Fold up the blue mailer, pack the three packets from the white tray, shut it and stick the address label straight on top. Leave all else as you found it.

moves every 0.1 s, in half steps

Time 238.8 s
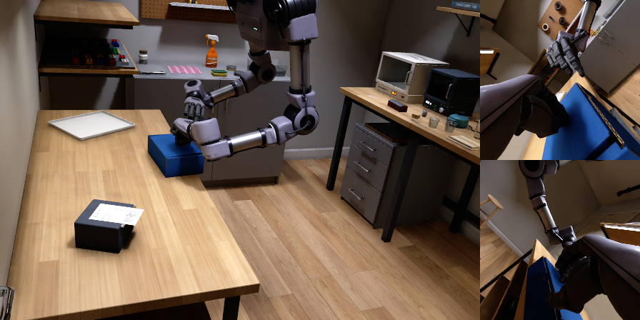C525 R473647629489577437530443424043t515518624i523576625m505576625r489540566l473538559e535602709 L463651601459584535528548417000t514453622i521448626m505450625r488458557l473461552e561611582

R531540468522488529500t500498500i500502500m500502500 L502516501t504483493i499513495m500510495r500499498
R523552465522488529500t500495500i500505500m500505500 L502510501t503486495i499511495m500509496l500499498
R517558463522490529500t500498500i500502500m500502500 Lt503485494i499513495m500509495
R513558465520490528500t500495500i500505500m500505500 Lt504483492i499515493m500511493
R509544475516492520500t500495500i500504500m500504500 Lt504480491i499517493m500513493
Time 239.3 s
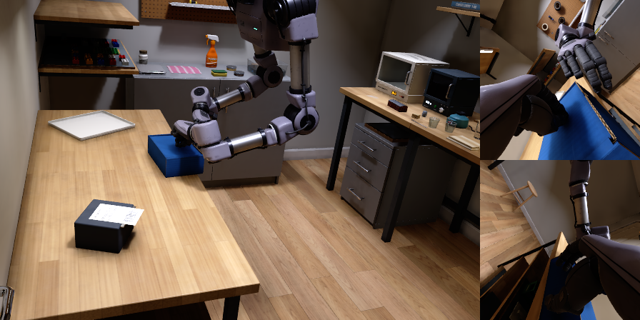C525 R478661621474583451550468419055t515512624i524582625m505582625r489540566l473538559e541603696 L463652601459584535528548417000t514452622i521447626m505450625r488457556l472460550e561610582

R504522491508496510500t500496500 L499504502500500500500t505478489i499518492m500514492
R501506498
Lt503486492i499514494m500510494
Lt502493496i499510496m500506496r500499498l500499499
Lt501499498i500506498m500503498l500499498
L503492499t500504500i500503499m500501500l500499499
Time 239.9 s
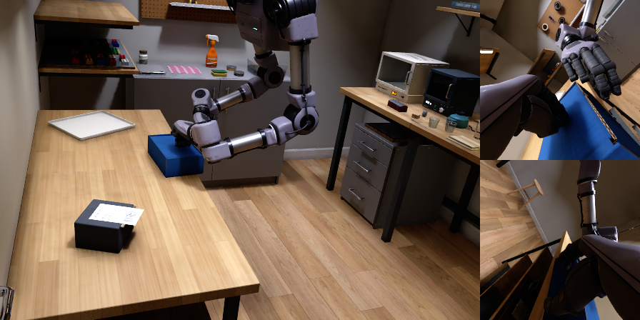C525 R478662620472583453551471419059t515509624i524584625m505584625r489540566l473538559e542603694 L463652601459584535528549417000t514453621i521447626m505449625r488456554l472459549e561611582

L505466496m500501500r500501502l500501502
R493500500 L506446483500498500500i500502499r500502504l500502504
R475500498500498500500 L504446464502496501500i500502500r500502504l500502504
R466500494 L504460443504492501500t500501500i500501500m500499500r500501503l500501503
R469500489500502500500 L501466417506486502500t500504501i500499500m500496501r500501504l500501503
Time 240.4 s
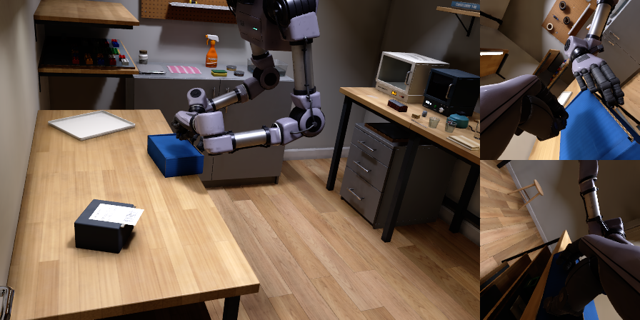C525 R473662620472583452552471420060t515509624i524584625m505584625r489540566l473538559e538605694 L464641592457583535532550419000t514457622i521448626m505449625r488459559l473461554e564610575

R479500484500510500500 L502472394509478504500t500508501i500497499m500493501r500501506l500501505
R483500479500516500500 L502478380511472505500t500509501i501491501m500492501r500501506l500501505
R484500480500516500500 L503482368512466503500t500505501i501490501m500495500
R489498483500514500500 L501484362512464503500t500504501i501494500m500496500r500500502
R503494492 L501490360513464506500i500497499m500497499
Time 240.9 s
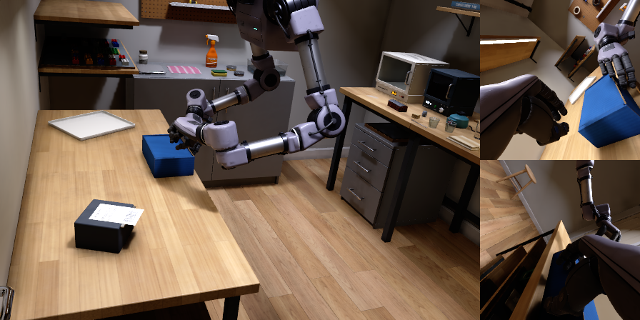C525 R469662615467584456542471414060t515509624i524584625m505584625r489540566l473538559e538605690 L464635559446578531549559436012t514467624i522439626m505440626r489460566l473462559e574602550

R519484503500504500500 L500494361513464506500i500499499
R523482508 L502500365511466505500t501502501i500498500m500498500
R514490507 L502504372509468504500
L501508370509468504500t501502500i500498500m500498500
R500498500 L499512366511466505500
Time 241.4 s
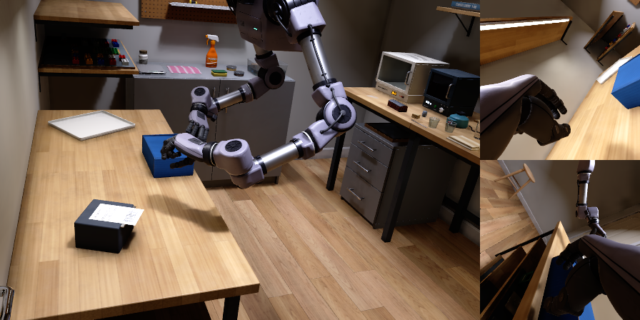C525 R472659616467583456541471414060t515509624i524584625m505584625r489540566l473538559e543603690 L464634525436573523562567459018t515469624i522437626m505437626r489460566l473462559e576593535

L501518362512466503500t500502500m500498499
L501520362511466502500i500499500
L501520367509468504500t500503500i500498499m500498500
L500520379509470504500t500502500
L501520388509472504500t500502500i500497500m500498500
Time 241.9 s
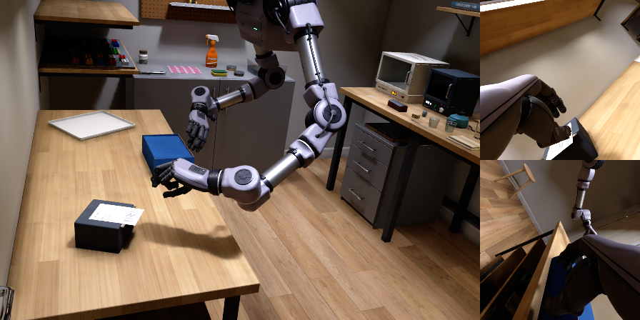C525 R473659616467583456541471414060t515509624i524584625m505584625r489540566l473538559e543603690 L464639491429569512567572484023t515472624i522435625m505434625r489460566l473462559e568593529

L501516403508474503500t500502500m500498500
L501512429506480502500
L500508464t500501500
hold
hold
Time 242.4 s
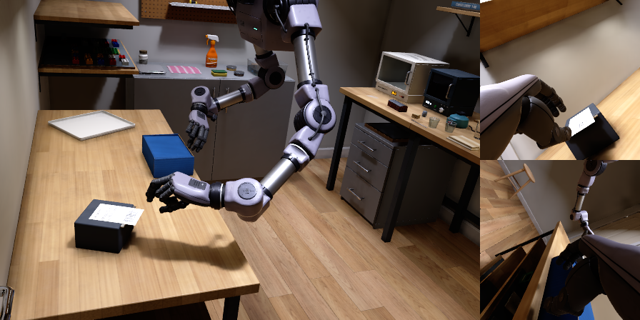C525 R473659616467584456541471414060t515509624i524584625m505584625r489540566l473538559e543603690 L464640478427568507568573494026t515474624i522433625m505433625r489460566l473462559e560594527

hold
hold
R497484505499500494500t500502500i500498500m500499500 L483530501
R493468510498500489500t500505500m500498500 L466554504t500499500i500501500m500501500
R486456515497502486500t501514499i499493500m500494499r500500498l500500499 L451556509500498500500t501496499i500502499m500502499r500500499
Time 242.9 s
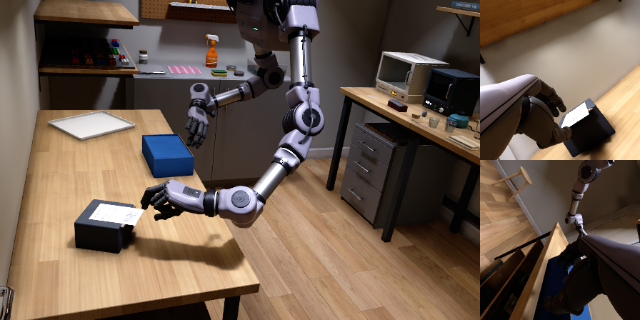C525 R472655618471585455540468414054t515513624i524582625m505583625r489540566l473538559e542603692 L459647479427568507568574494025t515473624i522433625m505433625r489460566l473462559e553597528

R486452515497502483500t500503500i500497500m500497500r500500501l500500501 L455540507t500499500i500501500m500501500r500501500
R486454515497502483500t500502500i500496500m500496500r500500501l500500501 L459522504
R480458516497502483500t500502500m500498500r500500501 L460508503t500494499i500503500m500503500r500500499l500500499
R473468516497502483500t500513498i500494499m500494499r500500498l500500498 L476502501t500500501i500501500m500501500r500499500l500500501
R466476516497500483500t499501500i500498500m500498500r500499500l500500499 L493500500t500498500i500504500m500503500l500500501
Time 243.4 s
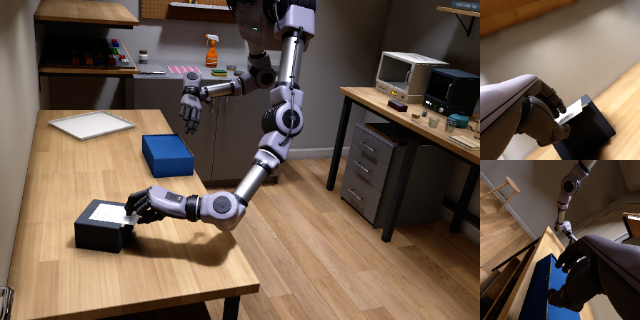C525 R467644622483587453532460414036t515524623i523575625m505576625r489540565l473538559e534605699 L451652480427568506568573494020t515470624i522436625m505436625r489460565l473462559e539599530

R457482518498500482500t499500501i500496501m500496501r500500501 Lt500498500i500504500m500504500r500500501
R449484519496502481500t500500501i500497501m500496501l500500501 Lt500496500i500505500m500504500
R447490518496502481500i500495500m500495500 Li500505500m500504500
R445494519498502482500t500504500i499494500m500494500 Lt500497500i500505500m500504500
R442494519497502483500t500504500i499494500m500495500 Lt500496500i500505500m500504500
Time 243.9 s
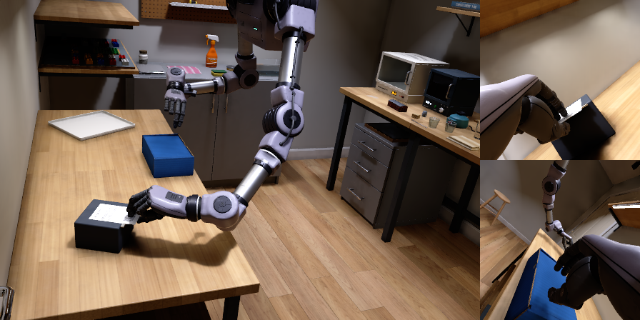C525 R454641626497587451524453415028t515525624i522568626m505569625r489540566l473538559e517608705 L451652480427568506568573494008t515466624i521443625m505442625r489460566l473462560e539599530

R442496519497502483500i499495500m500495500 Lt500496500i500505500m500505500
R447498518498502484500t500504500i500496500m500495500 Lt500496500i500505500m500505500
R449498517497502486500t500504500i500496500m500495500 Lt500501500i500500499m500505500
R458498513498502489500t500504500i500496500m500495500 Lt501489497i500505498m500504498r500500499l500500499
R466498511499502490500t500504500 Lt503477491i499510496m500508495r500500497l500500497
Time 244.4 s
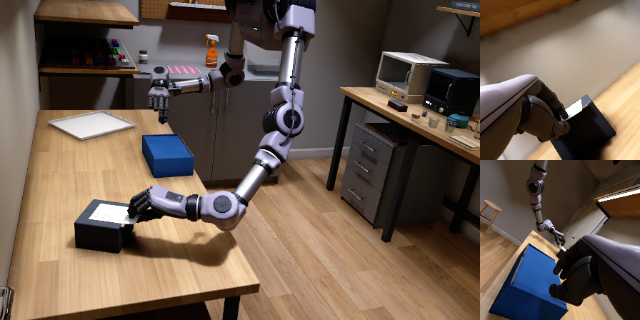C525 R442641631508585448516448416015t515531624i522561626m505561626r489540566l473538559e502609707 L451651480427568506568573494002t515464624i521447625m505445626r489460565l473462559e540599530

R481498507t500505499i500496499m500497499r500500499 Lt504469486i499514494m500513492
R492498502499500497500t500501500i500499500m500499500 Lt503474487i499515493r500500497l500500498
R500500500t500500501m500501500 Lt503477489i499516492m500515491r500500497l500500498
Rt500499500i500501500m500501500 Lt503479490r500500497l500500498
Rr500500501 Lr500500497l500500498
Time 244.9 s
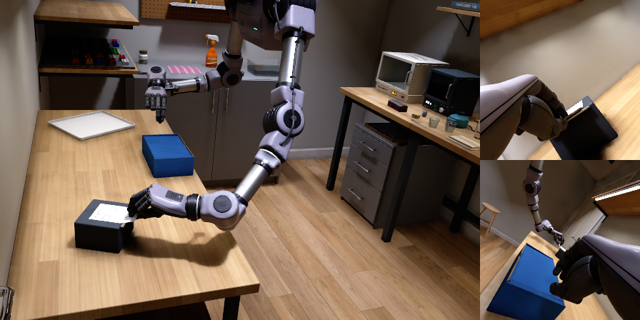C525 R440640631510585448515447417012t515533624i522560625m505560625r489540566l473538559e499609707 L451650480426567506567574494000t515459623i521447625m505445625r489460560l473462555e540599530

Lm500514492r500499497l500500498
Rt500501500 L503496499
R500498500500498500500t500506499i500497499m500497499r500500499l500500499 L507474500r500499498l500499498
Rt500500501i500499500m500499500r500500499l500500501 L511456498
R502498497500496500500t500502500i500496500m500496500l500500501 L514446497m500510494r500499498l500499498
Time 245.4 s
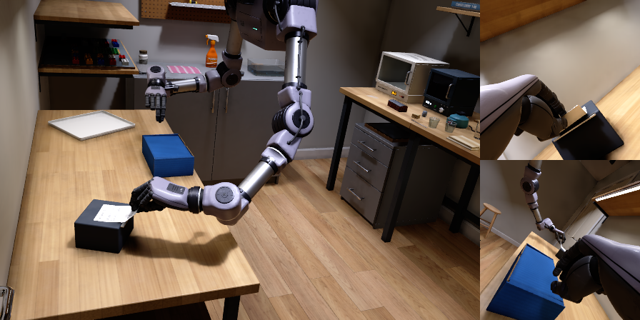C525 R440640631510585448516447417009t515535624i521559625m505559625r489540566l473538560e499609707 L452644479427568506568573495000t515458622i521448624m505449623r488458557l473461553e546598529

Rt500503501m500496501 L508442498
R498496499i500496500m500496500r500500501 L504440501
R500498500t500504500i500496500m500495500l500500499 L506440499i499515493m500509495r500499500l500499499
Rt500505500i500496500m500495500 L505436496
Rt500504499i500499500m500499500 L504440498
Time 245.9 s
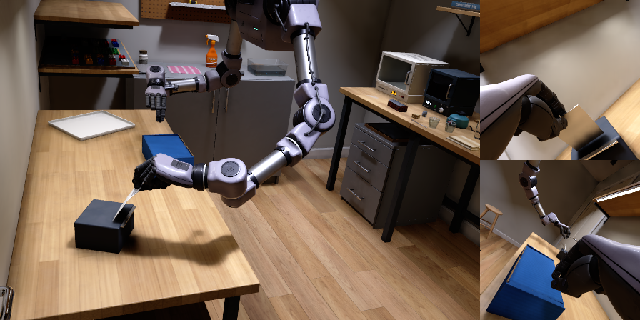C525 R440640631511585448517447417000t515541625i521553625m505551625r489540566l473538559e498609707 L453628479427569506568573494000t515458622i521448624m505449623r488457556l472460551e559593524

Rt501513496i500495498m500495497r500500498l500500499 L504448505
Rt503523490i499489495m500491494r500500497l500500497 L502462525500504500500
Rt503524489i499488495m500490494r500500497 L501474553502512501500
Rt502514494i499492497m500495497r500500497l500500498 L498486584502520501500
Rt501504498i500497499m500499500r500500497l500500498 L497494610500528500500
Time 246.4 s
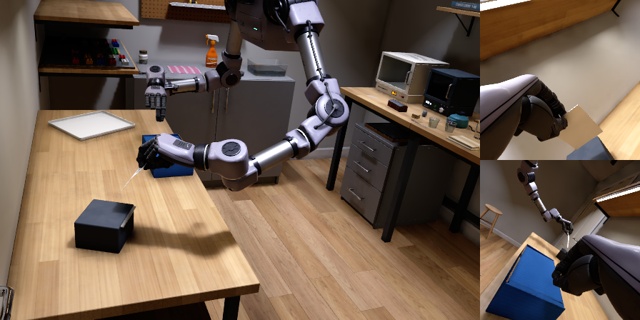C525 R440640631511585448517447417000t515545623i521553625m505550624r489540562l473538556e498609707 L454621492428568513567573488000t515458622i521448624m505449623r488457556l472460551e567588523

Rt500500499i500499500m500501501r500500497l500500498 L497498629500536500500
Rr500500497l500500498 L494502644500542500500i499516493
Rr500501498l500501499 L493506653502544501500
Ri500498499r500501500 L493506653502544501500
L497506648500542500500
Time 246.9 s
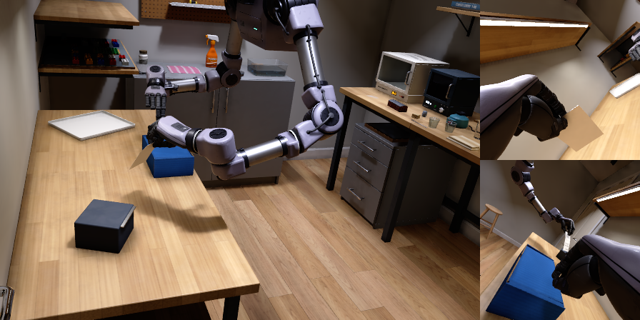C525 R440640631511585448517447417000t515543623i521553625m505551625r488541559l473538554e498609707 L453621531437568537558573465000t515458622i521449625m505449623r488457556l472460551e567596532

L495504643500540500500
Rr500500501l500500501 L493504639503540499500i499516492m500508496
L493504639503540499500
Rt500503500 L493506643500540500500
L492510648500540500500
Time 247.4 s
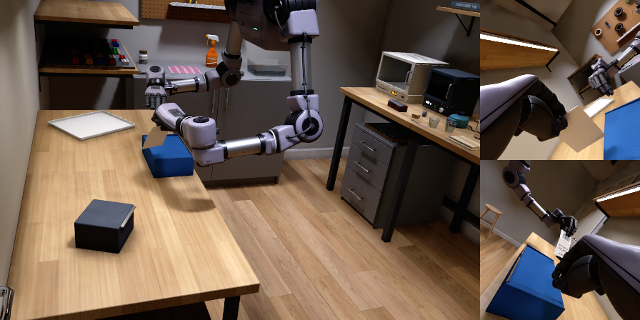C525 R440640631511585448517447417000t515543624i521553625m505551625r488541560l473539555e498609707 L452623569453568556543573447000t515458622i521449625m505448624r488457556l472460551e558607550

Rm500499500 L491512642501540498500
L493510632501538498500
Rt501503499i500497499 L495508618501534498500
L496508602501528498500
L495506573500520500500
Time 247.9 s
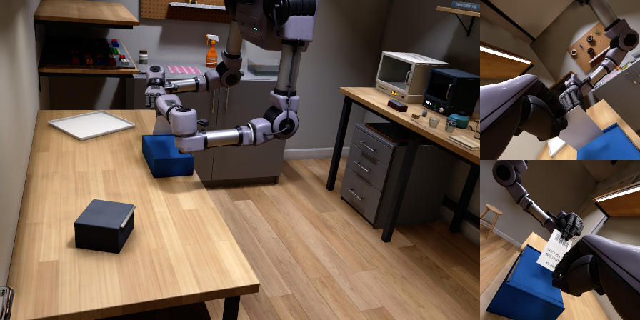C525 R440640631511585448517447417000t515543624i521554625m505551625r488541560l473539555e498609707 L451625600471568567527573437000t515458622i521449625m505448624r488457556l472460551e543613573

L497502538500512500500t503480491i499517491
hold
hold
hold
L501508496503498502500
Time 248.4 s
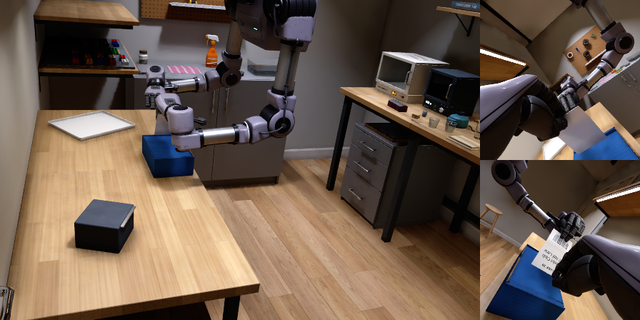C525 R440640631511585448517447417000t515543624i521554625m505551625r488541560l473539555e498609707 L451625602473568568525573436000t515459623i521449624m505448624r488457556l472460551e541613576

L502516489505496503500
L505522489505496503500
L504524491502496504500
L503528492
R501500498 L502532494500500500500
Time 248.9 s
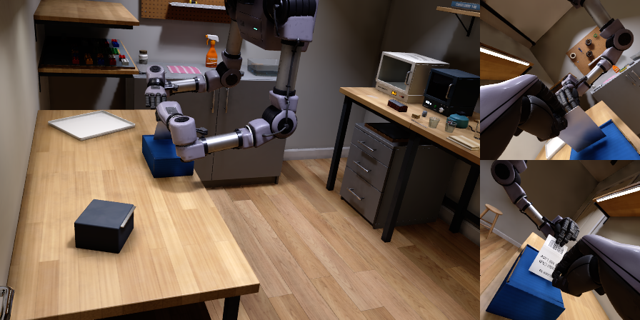C525 R440640631511585448517447417000t515543624i521554625m505551625r488541560l473539555e498609707 L452632600469566569525575439000t515459623i521449624m505448624r488457556l472460551e543613575

R505506484 L504530486
R513512465 L509528479
R521520442 L512530474
R526526431 L510532478
R526530431 L506532483
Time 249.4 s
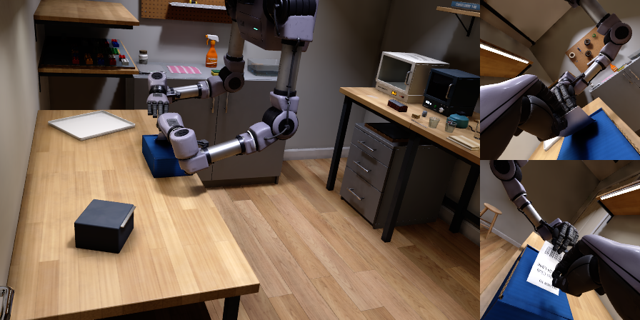C525 R445644618511585448517447417000t515543624i521554625m505551625r488541560l473539555e502612697 L454640595470565569525576439000t515459623i521449624m505448624r488457556l472460551e543613571

R526532438 L504534486
R521532449 L504536486
R515532462 L504534486
R509530479 L503520492
R503528492 Li499518490m500508496
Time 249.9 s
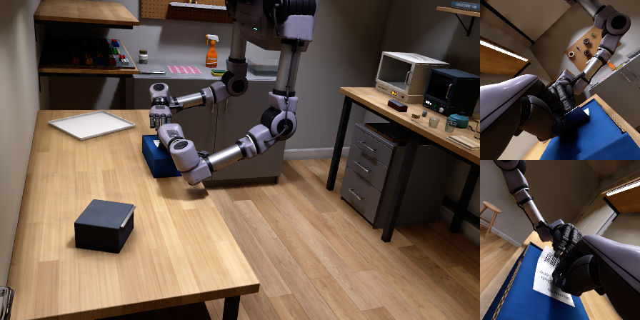C525 R448651608511585448517447417000t515546623i521555626m505552625r488541560l473539555e506613685 L455647592470565569525576439000t515459623i521449624m505448624r488457556l472460551e541612569

R504524498t501511496i499492498m500494497
Rt502518491i499486494m500489493r500500499l500500499
Rt501515493m500490495r500501498l500501498
R504516501t501509496i499489496m500493497
Rt501504499i499492497m500496499
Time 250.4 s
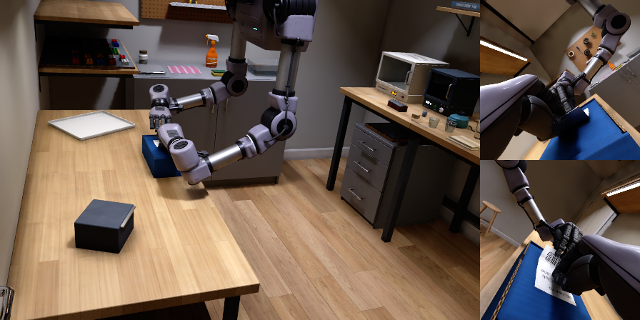C525 R448652608510584447517446418000t515549622i521556626m505551624r488542559l472539553e506613685 L455647592470566569525575439000t514459623i521450624m505448624r488457556l472460551e542612569

Rt501500500i499493498m500498500r500499501l500499501
Rr500499502l500499502 L503500499
Rr500499503l500499502
Rl500500502 Lt504481492
hold
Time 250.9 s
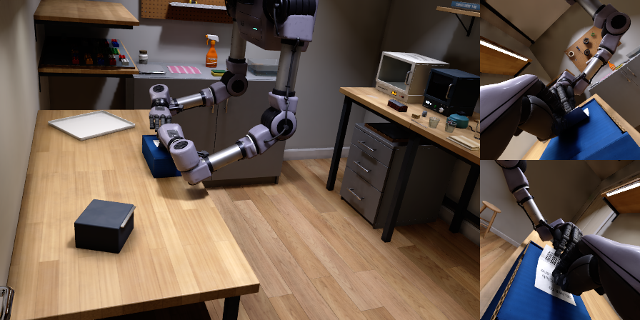C525 R448652608510584447517446418000t516549622i521557627m505551624r489541562l473538556e506613685 L455647592470566569525575439000t514459623i521450624m505448624r488457556l472460551e542612569

hold
Lt502490496i499509496m500504498
Lt500499500i500499500m500499500
Lt500501500
Lm500499500
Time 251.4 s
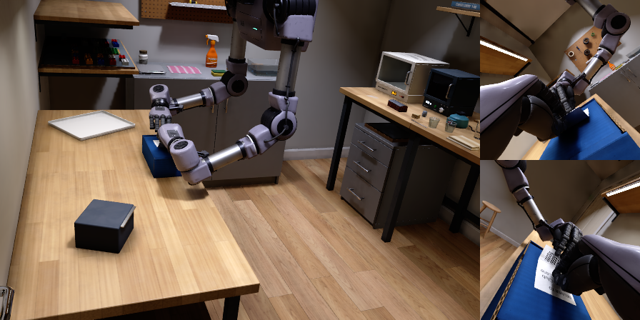C525 R448652608510584447517446418000t516549622i521557627m505551624r489541562l473539556e506613685 L455647592470566569525575439000t514460623i521448624m505447624r488457556l472460551e542612569

Lt500501500i500499500m500499500
Lt500501500
Lt500502500i500498500m500498500
Lt500502500m500498500
Lt500502500
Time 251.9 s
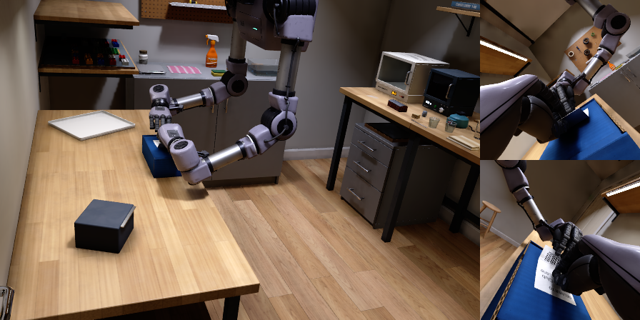C525 R448652608510584447517446418000t516549622i521557627m505551624r489541562l473539556e506613685 L455647592470566569525575439002t514463623i521446624m505445624r488457556l472460551e542612569

hold
Lt500504500i500496500m500496500r500501501l500500501
Lt501506500i501494500m500495500r500502505l500501504
Lt501507501i501494501m500496501r500501505l500501504
Lt501506501m500497501r500501505l500501505
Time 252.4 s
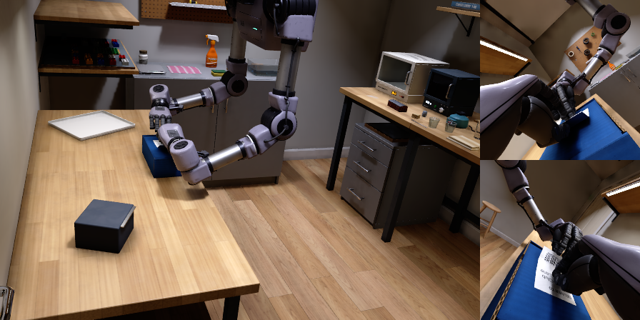C525 R448652608510584447517446418000t516549622i521557626m505551624r489541562l473539556e506613685 L455647592470566569525575439015t514470623i522440625m505440625r488459561l473461555e542612569

Lt501507501i500496501m500496501r500501505l500501504
Lr500501504l500501504
Lt502503501
Li500499500r500500501
L504502498i500499500m500499500r500500501
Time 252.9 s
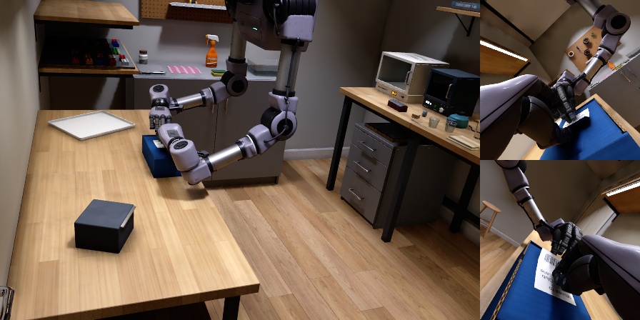C525 R448652608510584447517446418000t516549622i521557626m505551624r489541562l473539556e506613685 L455647592470566569525575439025t515476625i522436626m505436625r489460565l473462559e542612569

L505502492t501499500
L509502482i500499500
L513502473t500498500
L515500469t499496500
L515496469
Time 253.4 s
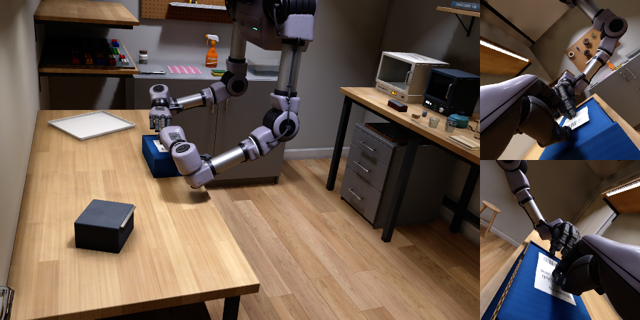C525 R448652608510584447517446418000t516549622i521557627m505551624r489541562l473539556e506613685 L457647586470566569525575439022t515473625i522435626m505435625r489460566l473462559e543612565

L513494473
L510494473
L508496481
hold
hold
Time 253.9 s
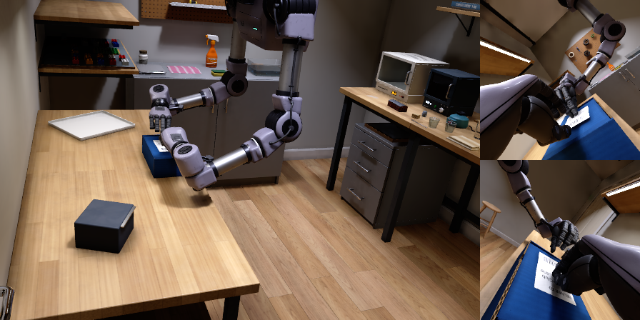C525 R448652608510584447517446418000t516549622i521557627m505551624r489541562l473539556e506613685 L459646581470566569525575439021t515471625i522435626m505435625r489460566l473462559e545611561

L502500501
hold
R504508501 L502498501495496497500t500498500i500501500m500501500
R504492501 L503494507485490490500
R508486495 L504492512474486485500
R509492482t500503500 L503490514470484483500t500494498i500504499m500503499r500500499l500500499
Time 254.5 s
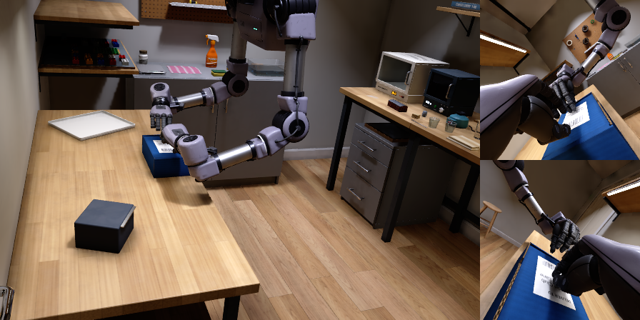C525 R449651607511585448517447417000t516546623i521555626m505550624r489541562l473539556e506613685 L459645583471576558535565432018t515469625i522436626m505436625r489460566l473462559e550611562

R507504478t500505499m500497499 L500490512474484485500t500498500i500502500m500502500r500501500l500501500
R503514485t501507497i499493497m500497498 L499492509480488490500t500498500i500501500m500501500
R499510502t501508497i499492497m500496498r500500499l500500499 L496494517487492494500t501493498i500503499m500503499r500500499l500500499
R494496517t501508497i499490497 L491498525t500499500i500501500m500501500r500499500l500500501
R492488523t501508497i499489496m500495497 L488500533t500498500i500504500m500504500l500500501
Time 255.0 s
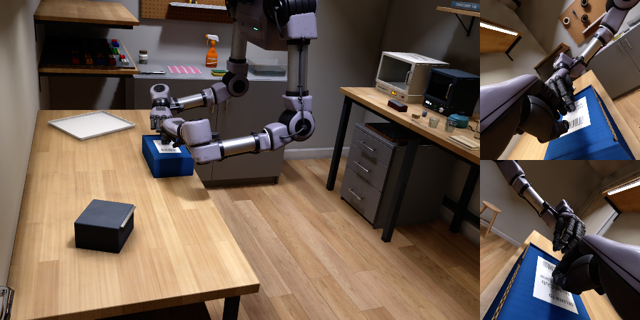C525 R449651607511585448517447417000t516547623i521555626m505550625r489541561l473539555e506613683 L458644587472585545545553428009t515464624i522440625m505440625r489460565l473463559e555611566

R491490521t501509496r500500499l500500499 L485504538t500499501m500504501r500500501
R495498511t501511496m500495497 L484512535i500504500m500505500
Rt501512495i499489496m500494497 L485526533t500497500i500504500m500505500
R500504500t502513495r500501499 L489534528t500496500i500504500m500505500
R501512498t502514494i499488495l500500499 L493536522i500505500m500505500
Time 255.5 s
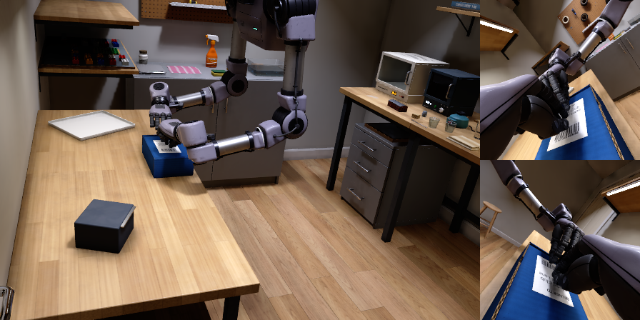C525 R448651609511585448517447417000t515548623i521555626m505549624r488542560l473539554e506613685 L455649595472585545544553428000t515460624i521446625m505447626r489460566l473463560e551612574

R500516500t502515493i499487495m500493496 L496532509t500496500m500503500
R499516504t501507497i499491497m500496498r500501497l500501498 L499524502t500493498i500504499m500504498r500500499l500500499
R497514512t500501500i499493498m500499500l500501498 L504520493t501486494i499511495m500509495r500500497l500500498
R493514522r500500499l500501500 L507516486t502479489i499518492m500514492l500500497
R490514529r500499503l500499502 L511514476t502482491i499517493m500514493r500500497
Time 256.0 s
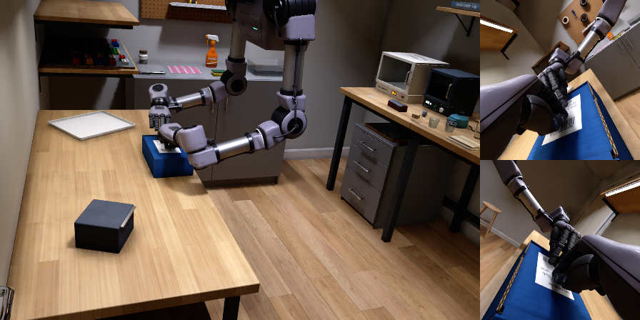C525 R447652611511584447517446418000t516550622i521558627m505554626r488542557l472540553e505612687 L455652594471584546544554428000t515451622i521445626m505447626r489460563l473463557e550612575

R489514531m500494497r500498504l500499503 L515514467t502488495i499514495m500512494r500500497l500500498
R491512532 L516512468t502494498i499510497m500509496r500500497l500500498
R493510529r500499502l500500502 L516512472t501500500i499508497m500507497r500499498l500499498
R496498524 L514500478i499508497r500499500
R498480518r500500501 L513482484l500499500
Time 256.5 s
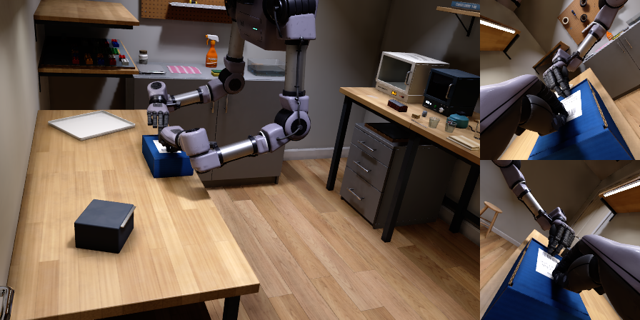C525 R445652617511585448517447417000t515548623i521556627m505552625r489540562l473539556e503612692 L458652588472585545544553428000t516453623i521445626m505450625r488459560l473462555e552612569

R500472512t500501499 L508474491m500505498r500500502l500500501
Rt501504498i499492497 L502480494t500496498r500500501
R499494502500498500500t501506498i499492497m500496498 Lt500494498i499508498m500504498
R500500500t501507498i499491497m500495498l500500499 Lt501493497i499508497
Rt501508497r500500499 Lt501492497i499509497m500505497r500500499
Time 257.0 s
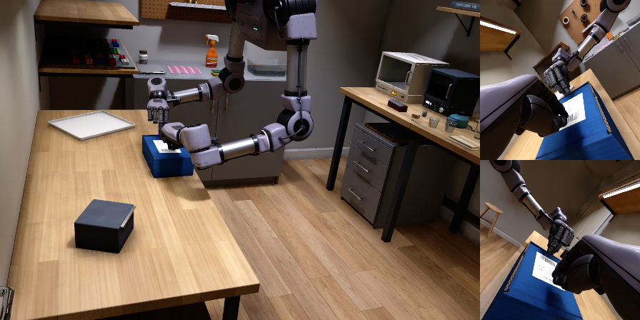C525 R445648618511585448517447417000t515547623i521555626m505550625r489541562l473539556e502612694 L458648587472585545544553428000t515455623i521446626m505451625r489459562l473462556e554611567

Lt501491497l500500499
Rt500501500i500494498m500499499r500500497l500500498 Lt501493498i499507497m500504498r500500497l500499498
Rt500499500i500495499r500501499l500500499 L497502501t499500500i500504499m500500499
Rm500500499l500500501 Li500503499m500500499r500499499
Rt500500499i500496498r500500502 Lm500501500
Rm500499500 Lm500501500r500500501l500500501
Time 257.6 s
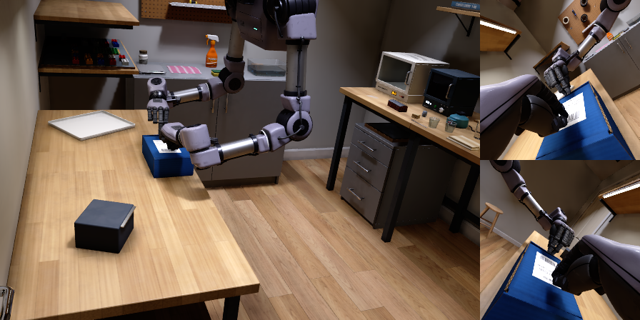C525 R445648618511585448518447417000t515545623i521555627m505551625r488541560l473539555e502612694 L458648587472585545544553428000t515456623i521446626m505450625r488458559l473461554e553611567

Ri500496498
L501498498t500500499
R500494507501502503500t499498500i500498499m500501500r500500501l500499501 L506494494t500502500i500502499m500499500r500501502l500501501
R499488516t499495500i500499499m500503500r500499503l500499503 L510488488499498502500t500503500i500500499m500497500r500501505l500501503
R499484523501502503500t499490501i500504500m500508501r500499504l500499503 L514486483496498502500t500508501i501494500m500492500r500501505l500501504
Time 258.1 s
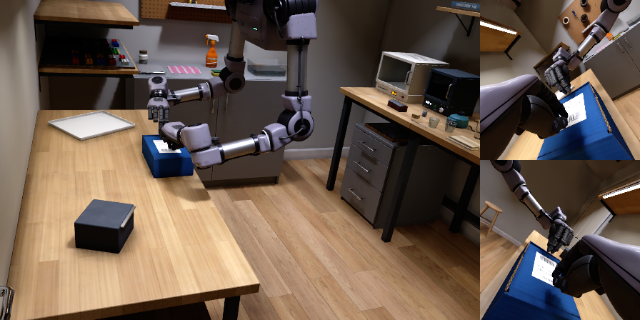C525 R445647620510585448518447417000t515544623i521555626m505551625r489540563l473538557e503612696 L459647585472585545545553428000t515457623i521446626m505449625r489460562l473462556e555611566

R496484524499502504500t499493501i500502500m500505500l500500503 L513484480496498502500t500505501i500498500m500495500r500500504l500501504
R496484524499502504500t500493501i500505500m500505500r500500502 L514482478498498503500t500506501i500496500m500494500r500500502
R497482527499502504500t500497500i500502500 L516482479498498503500m500497500
R499482528502502504500t500495500i500505500m500505500 L518482480496500502500t500506500i501495500m500495500
R499482528502502504500t500498500i500502500m500502500 L516482479496498502500t500501500i500498500m500499500
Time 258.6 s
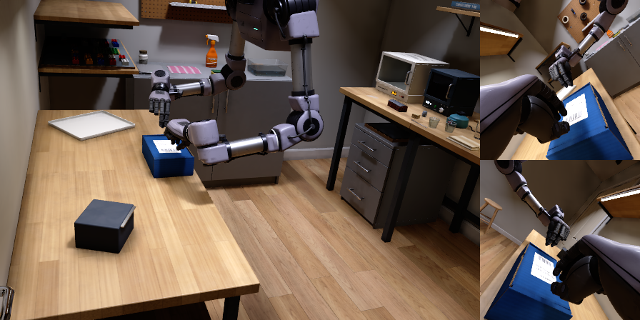C525 R444643627505586449518448416011t514534624i522560626m505559625r489540566l473538560e504610704 L463643580469586541544552427011t515466624i522440625m505440625r489460566l473463560e561609560

R500482526499502504500t501496501i500504500m500504500 L519482479498498503500t500504500i500496500m500496500
R501480527499504504500t501498501i500502500m500502500 L521482478498496503500t500502500i500498500m500498500
R503476533501506503500t500495500i500505500m500505500 L524478478496494502500t500505500i500495500m500495500
R504472541501510503500t500499500i500501500m500501500 L531472475496492502500t500501500i500499500m500499500
R508468550502514504500t500497500i500503500m500504500 L541466470496488502500t500504500i500496500m500496500
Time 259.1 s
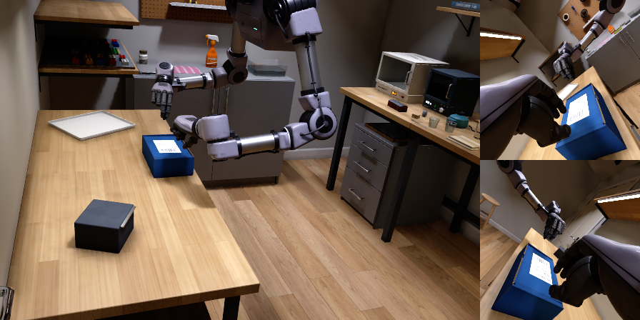C525 R444636635500586449516449415021t515529624i522565626m505565625r489540566l473538560e506606715 L469637574465586537546550427020t515471624i522435626m505436625r489460566l473463560e570604553

R512462558501516506500t500499500i500501500m500501500 L547460464496484502500t500502500i500499500m500498500
R511460560501518506500t500496500i500504500m500505500 L549460465496482502500t500505500i500495500m500495500
R511460560501518506500t500499500i500501500m500501500 L548460467496482502500t500501500i500499500m500499500
R511464553502516504500t500496500i500503500m500503500 L544464469496484502500t500504500i500496500m500496500
R509470542501512503500t500494500i501506500m500506500 L536470474496486502500t500506500i501494500m500494500
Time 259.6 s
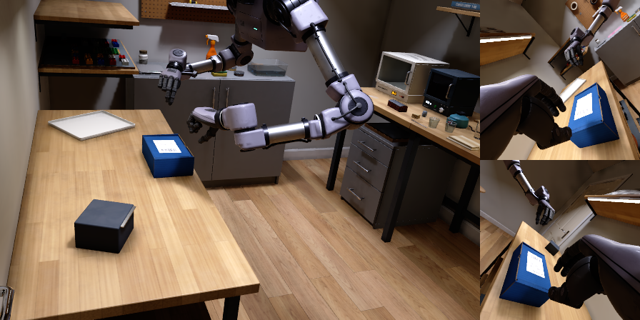C525 R446626650489587451505452413027t515526624i522568626m505568625r489540566l473538560e510589741 L481626565459587529556549433028t515475624i522432626m505431625r489460566l473463560e589585535

R504484524501508503500t500492500i501508500m500508500 L520484484t500508500i501492500m500492500
Rt500494500
R500500500
hold
L500500500
